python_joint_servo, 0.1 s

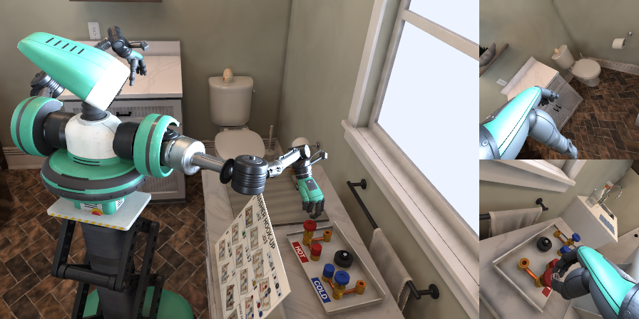R joints 85 111 -98 95 61 -95 125, 174 -701 956, 0 0 -100, -76 -65 0, 10, tips 15 34 124, 24 60 126, 7 59 125, -10 43 56, -22 42 51. L joints 93 32 -56 104 62 -108 59, 489 83 1237, 0 0 -100, -100 0 0, 96, tips 15 12 123, 21 -106 124, 4 -106 125, -13 -107 122, -28 -104 102. Torso joints 311. Base. Camera -918 -646 1884, 81 16 -56, 22 -97 4
right.servo_j([1.476, 1.942, -1.703, 1.660, 1.073, -1.661, 2.189])
right.gripper.move(0.010)
right.move_thumb(0.015, 0.034, 0.124)
right.move_index(0.024, 0.060, 0.126)
right.move_middle(0.007, 0.059, 0.125)
right.move_ring(-0.010, 0.043, 0.056)
right.move_little(-0.022, 0.042, 0.051)
left.servo_j([1.631, 0.556, -0.974, 1.822, 1.082, -1.884, 1.025])
left.gripper.move(0.096)
left.move_thumb(0.015, 0.012, 0.123)
left.move_index(0.021, -0.106, 0.124)
left.move_middle(0.004, -0.106, 0.125)
left.move_ring(-0.013, -0.107, 0.122)
left.move_little(-0.028, -0.104, 0.102)
torso.move(0.311)
base.move(0.000, 0.000, 0.000)

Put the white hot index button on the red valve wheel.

right.servo_j([1.463, 1.942, -1.736, 1.644, 1.089, -1.644, 2.237])
right.gripper.move(0.000)
right.move_thumb(0.016, 0.044, 0.121)
right.move_index(0.023, 0.054, 0.124)
right.move_middle(0.006, 0.054, 0.123)
right.move_ring(-0.010, 0.044, 0.055)
left.servo_j([1.632, 0.555, -0.975, 1.821, 1.082, -1.883, 1.024])
